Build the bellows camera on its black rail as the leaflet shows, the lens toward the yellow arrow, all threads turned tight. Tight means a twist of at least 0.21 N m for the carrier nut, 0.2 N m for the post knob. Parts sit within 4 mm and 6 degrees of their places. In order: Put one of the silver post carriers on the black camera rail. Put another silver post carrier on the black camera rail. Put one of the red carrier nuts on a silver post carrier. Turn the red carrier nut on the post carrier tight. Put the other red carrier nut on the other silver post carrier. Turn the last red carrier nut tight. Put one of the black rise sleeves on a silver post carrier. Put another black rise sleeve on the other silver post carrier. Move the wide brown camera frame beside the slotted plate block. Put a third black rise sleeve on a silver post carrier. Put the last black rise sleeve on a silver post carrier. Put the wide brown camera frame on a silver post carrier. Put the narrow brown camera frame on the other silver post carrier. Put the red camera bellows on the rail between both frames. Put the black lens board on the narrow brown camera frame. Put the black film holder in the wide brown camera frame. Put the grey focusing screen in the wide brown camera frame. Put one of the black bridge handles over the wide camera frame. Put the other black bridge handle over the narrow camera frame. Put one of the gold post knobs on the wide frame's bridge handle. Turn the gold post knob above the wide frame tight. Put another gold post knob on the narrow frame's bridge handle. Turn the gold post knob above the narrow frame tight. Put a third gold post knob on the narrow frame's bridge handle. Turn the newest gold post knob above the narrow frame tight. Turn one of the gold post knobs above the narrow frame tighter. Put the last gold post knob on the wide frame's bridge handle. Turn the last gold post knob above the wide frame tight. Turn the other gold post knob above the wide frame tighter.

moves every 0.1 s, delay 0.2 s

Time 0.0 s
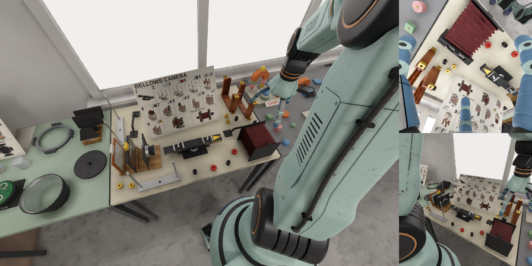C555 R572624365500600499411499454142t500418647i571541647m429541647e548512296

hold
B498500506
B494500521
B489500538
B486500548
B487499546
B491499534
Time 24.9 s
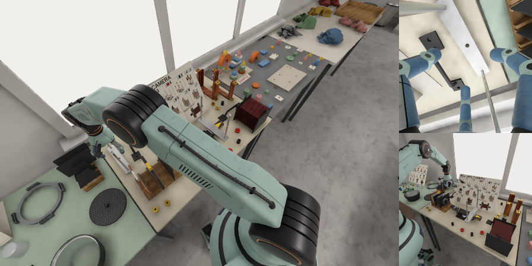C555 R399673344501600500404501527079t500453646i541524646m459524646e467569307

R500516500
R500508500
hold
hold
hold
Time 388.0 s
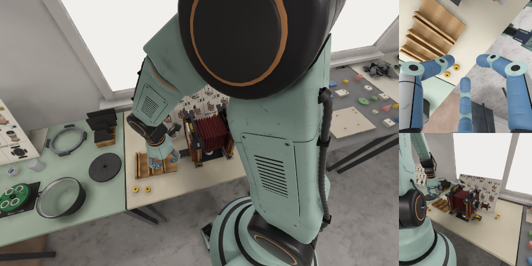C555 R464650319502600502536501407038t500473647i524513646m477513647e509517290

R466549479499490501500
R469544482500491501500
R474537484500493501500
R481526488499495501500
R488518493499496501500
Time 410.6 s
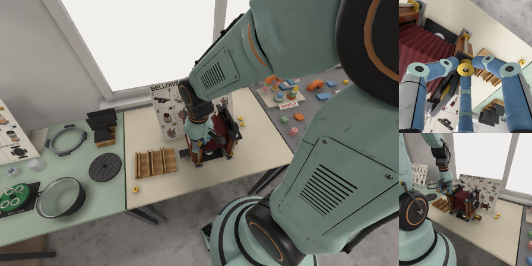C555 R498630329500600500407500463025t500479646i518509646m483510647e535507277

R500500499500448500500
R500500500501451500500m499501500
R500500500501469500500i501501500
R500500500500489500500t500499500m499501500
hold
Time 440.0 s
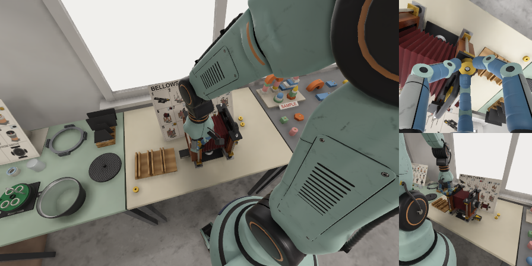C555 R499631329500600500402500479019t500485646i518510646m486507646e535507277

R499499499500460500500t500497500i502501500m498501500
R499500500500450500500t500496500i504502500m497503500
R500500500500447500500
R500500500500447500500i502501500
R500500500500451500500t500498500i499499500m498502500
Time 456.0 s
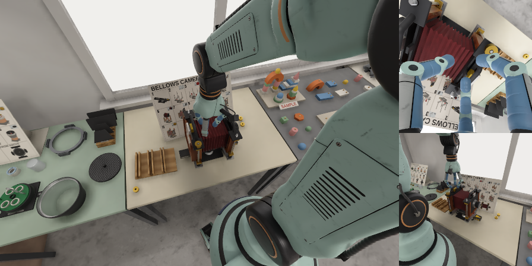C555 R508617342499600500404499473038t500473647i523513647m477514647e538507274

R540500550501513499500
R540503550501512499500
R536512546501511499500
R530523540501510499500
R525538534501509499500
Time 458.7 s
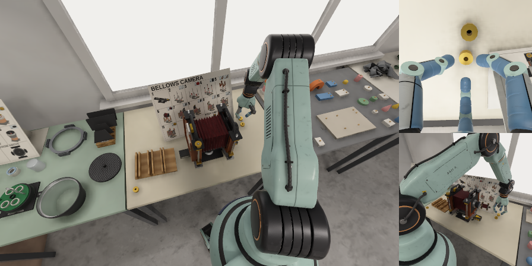C555 R561684408500600499405500531038t500473647i523513647m477514647e551559347

R500505500
R500505500
R500506499
R499505499
R499505500
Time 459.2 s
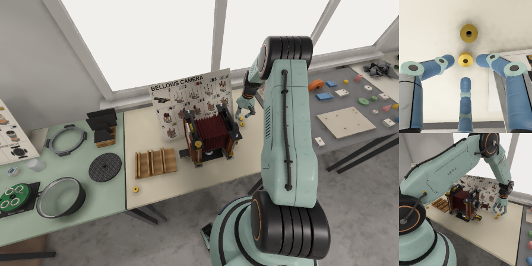C555 R561686408500600499405500531038t500473647i523513647m477514647e551561347

R500505500
R500505500
R500505500
R500505500
R500505500
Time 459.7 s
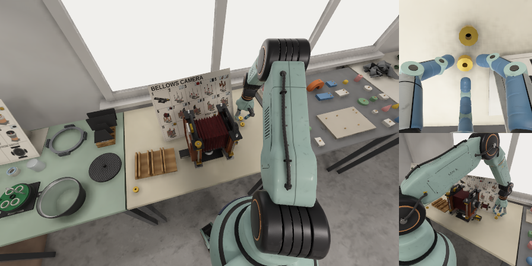C555 R560689408500600499405500531038t500473647i523513647m477514647e551562348

R500505500
R500505500
R500505500
R500505500
R500500500i500501500
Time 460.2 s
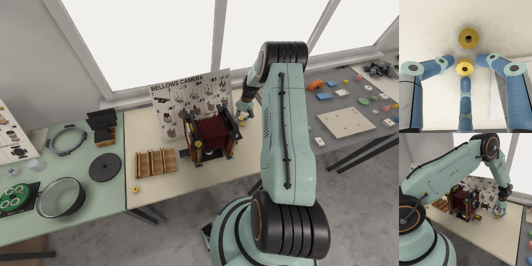C555 R560692408500600499405500531038t500473647i523513647m477514647e551564349

Ri500501500
hold
hold
hold
hold
hold
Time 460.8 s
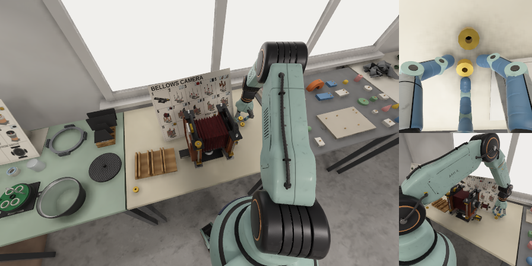C555 R560692408500600499405500531038t500473647i523513647m477514647e551564349

Rt500505500i496497500m504497500
hold
Rt500505500i495497500m505497500
Rt500505500i495498500m505497500
Rt500505500i495498500m505498500
Rt500505500i495497500m505497500
Rt500501500i499499500m501499500
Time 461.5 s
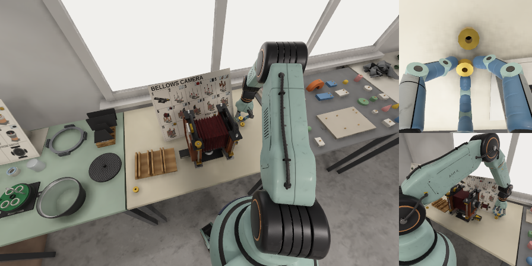C555 R560692408500600499405500531026t500479647i518510647m482510647e551564349

Rt500504498i495497497m505497497
Rt500507497i491494495m509495495
Rt500509496i488493494m512493494
Rt500509496
Ri490494495m510494495
hold
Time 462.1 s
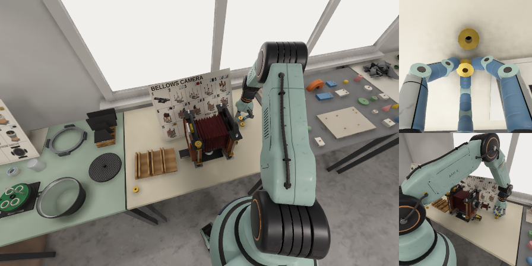C555 R560692408500600499405500531020t500482647i515509646m485509646e551564349

hold
hold
R499489499
R497477498500499500500
R494463495500497500500
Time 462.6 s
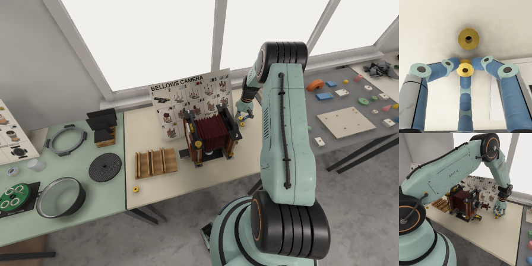C555 R560691407500600499405500531020t500482647i515509646m485509646e551564349

R490454491500496500500
R485448488500494500500
R481447485500491500500
R478448483500489500500
R476449480499488500500
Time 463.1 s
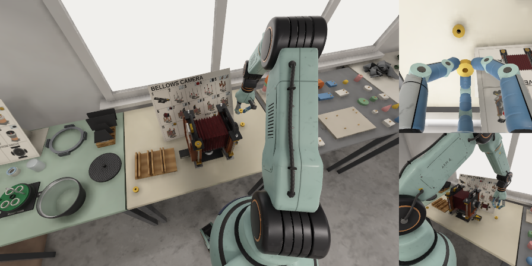C555 R555668403500600500403500523020t500482647i515509646m485509646e547548341

R474450479499488500500
R473450479499488500500
R473451480499488501500
R473452479499487501500
R473459478499487500500i490493495m509493495
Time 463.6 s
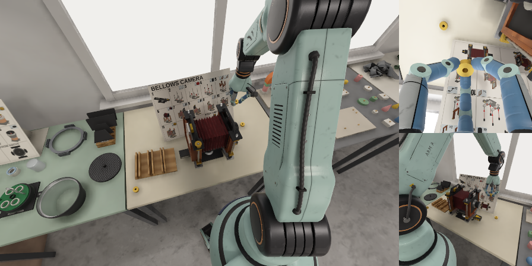C555 R540637392500600501400500499020t500482647i515509646m485509646e539525319

R473467479499488500500
R476480482499489500500
R481492486499491500500
R484500488499492500500
R487503491500494501500
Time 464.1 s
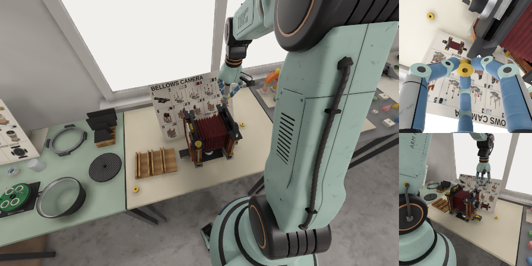C555 R528623382500600501402501479020t500482647i515509646m485508646e536517307

R493502495500497501500
hold
R500500500
R500500500
Ri491492495
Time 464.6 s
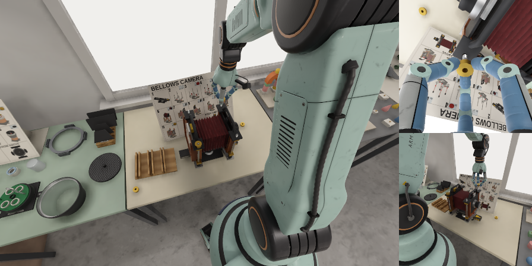C555 R523623379500600500404500472020t500482647i515509646m485508646e534516304

hold
hold
hold
hold
hold
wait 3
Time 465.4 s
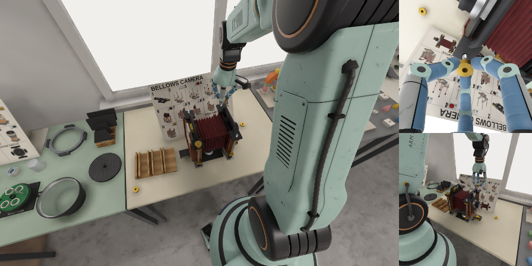C555 R523624379500600500404500472020t500482647i516509646m485508646e534516304

hold
hold
hold
hold
hold
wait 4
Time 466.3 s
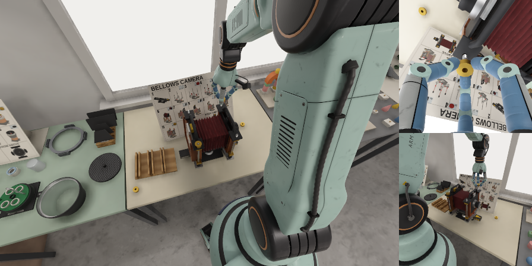C555 R523624379500600500404500472020t500482647i516509646m485508646e534516304

R500501500
R500503500
R500505500
R500506500
R500506500499500499500
R500505500
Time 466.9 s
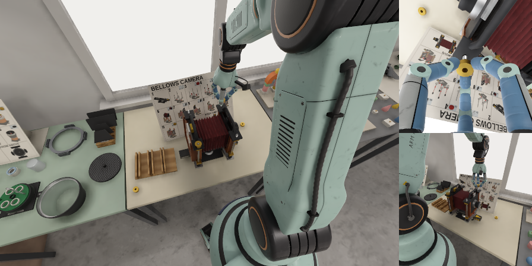C555 R523625379500600500404500472020t500482647i516509646m485508646e534516304

R500505501
R500504500
R500504500
R500504500
R500504500
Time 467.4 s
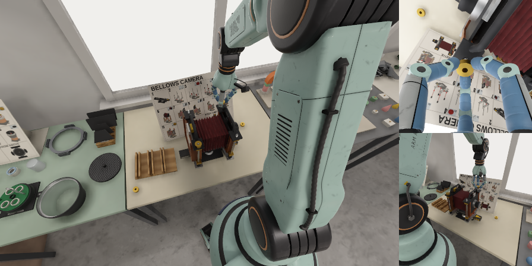C555 R523628379500600500404500472020t500482647i516509646m485508646e534517306

R500504500
R500505500
R500505500
R500503500
Rt500510495m508493495
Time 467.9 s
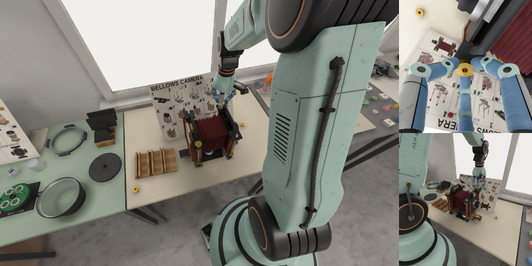C555 R523630379500600500404500472020t500482647i516509646m485508646e534518307

hold
hold
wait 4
R501500500500520500500
R501500500500540501500t500513494i487491492m512491493
R501500500501547501500i486490491m514490492
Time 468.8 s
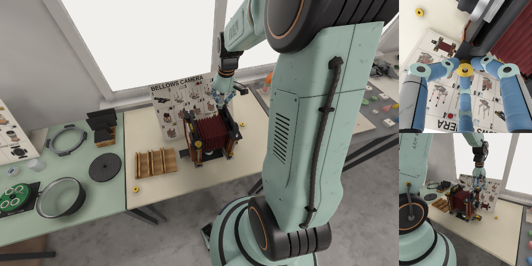C555 R523631379500600500404500472020t500482646i516509646m484508646e534518308

R501499500501547500500t500514493
R500499500500547500500m513489492
R500499500500544501500
R501499500500528501500
hold
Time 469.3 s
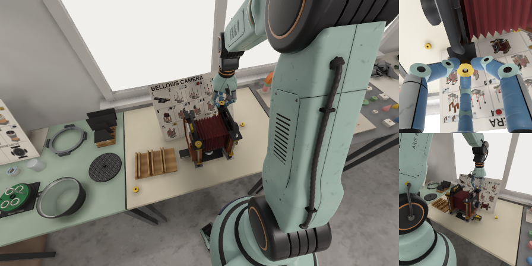C555 R523631379500600500419500559019t500482646i515509646m485509646e534518307

hold
hold
R500499500500504500500t500509496i490493495m509493495
Rt500502499i498498499m502498499
R500499500500483500500t500499500i501501500m499501500
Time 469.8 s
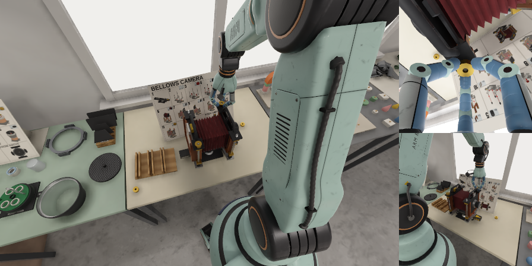C555 R524631379500600500431500572020t500482646i515509646m485509646e534518308

R500499500500460500500t500497500i503502500m497502500
R500499500500450499500
R500500500501448499500m498501500
R500501500500447500500
R500500499500450499500t500499500i501500500m499501500
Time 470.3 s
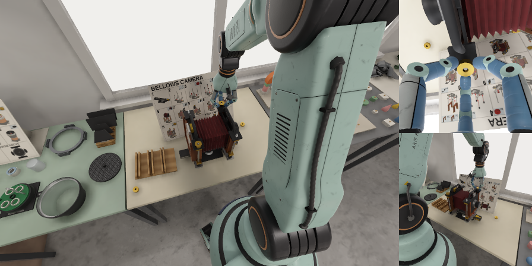C555 R523630379500600500406500534026t500479646i518511646m482510646e534518308

R500500500500470499500m499501500
R500500500500490500500t500499500
Rm499500500
Rt500499500
R500500500500500500500t500503500i497499500m503498500
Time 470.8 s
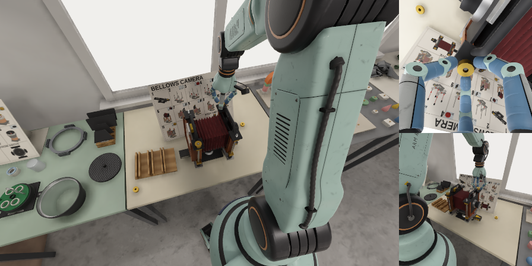C555 R523631379500600500405500467029t500478646i519511646m481511646e534518308

R500500500500498500500t500504500i496498500m504498500
R500500500500495500500t500504500i496498500m504498500
R500499500500497500500t500504500i496497500m504498500
R500499500500503500500t500501499i498499499m501499499
R500500500500520500500t500505497i492495496m507496496
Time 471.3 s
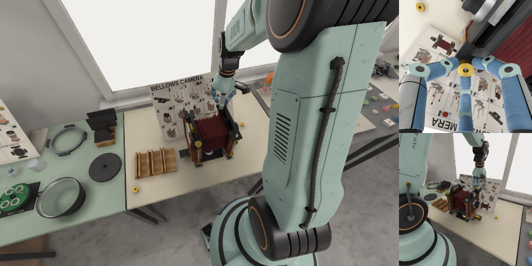C555 R523631379500600500407500463023t500481647i517510647m483510647e534518307

R500500500500539500500t500510495i486492492m513492492
R500500500500548501500t500512495i483491490m516490491
R500500500500550501500i483493491
R500499500500550500500
R500499501500548500500
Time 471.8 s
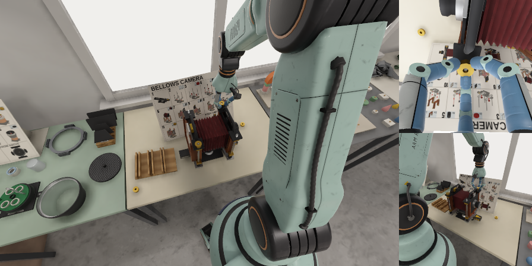C555 R524631379500600500402500521019t500483645i516507646m485509646e534518307

R500499501500533501500i483494491
R500499501500514501500m514490492
hold
hold
hold
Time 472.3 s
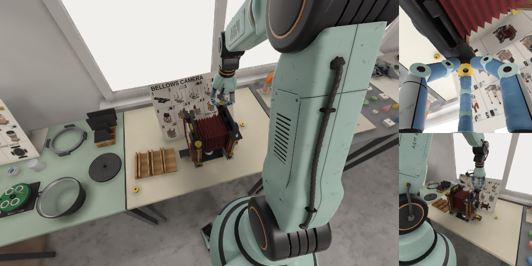C555 R523631379500600500430500572019t500483646i516508646m485509646e534518307

R500499500500504500500t500506497i491497496m507495496
Rt500501500i499500500m501500500
R500500500500483500500t500498500i502501500m498501500
R500500500500459500500t500497500i503501500m498501500
R500500501500449499500
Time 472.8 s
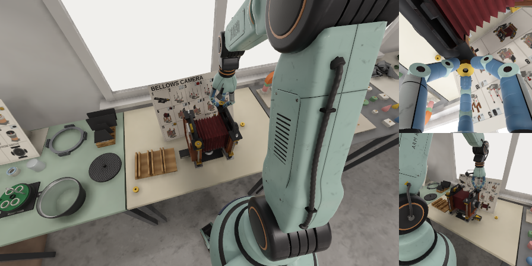C555 R523630379500600500425500566023t500481646i517508647m483510646e534518307

R500500500501447499500i501501500
R500500500500447500500
R500500500500451500500i500501500
R500500500500470500500t500499500i501501500m499501500
R500500499500489499500i501501500m498501500
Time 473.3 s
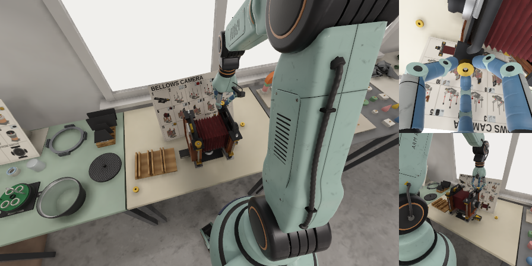C555 R523630379500600500401500485026t500479646i519509646m482511646e534518307

R500500500t500498500i501501500
Ri500501500
Rt500502500i497499500m502498500
R500500500500498500500t500504501i495498500m503498501
R500500500500495500500
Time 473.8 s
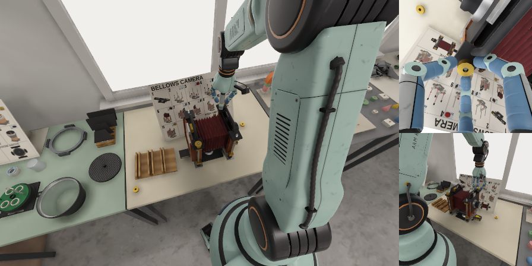C555 R523630379500600500405500467028t500478646i519511647m481511646e534518307

Rt500504500i495498500m504498500
R500500500500503501500i500500499m503498500
R500500500500520501500t500505498i494496497m507496497
R500500500500539500500t500509495i488493493m512493493
R500500499500548500500t500510495i486493493m513493493
